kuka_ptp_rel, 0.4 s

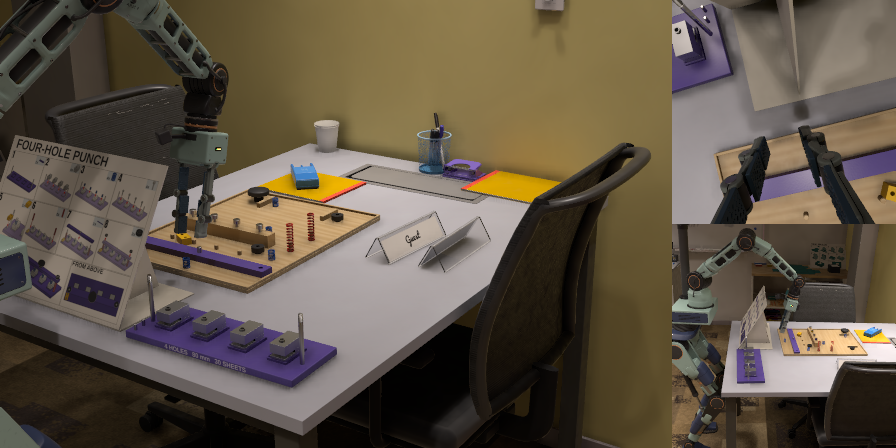R joints 20 44 23 93 -20 62 6, 498 -40 115, -25 -3 -97, -9 100 0, 39. Torso joints 337. Base. Camera -712 -1403 762, 72 60 -34, 63 -78 -2

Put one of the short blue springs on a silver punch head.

PTP_REL {A1 -5.80, A2 8.08, A3 -0.92, A4 -8.21, A5 -0.15, A6 2.93, A7 3.12}
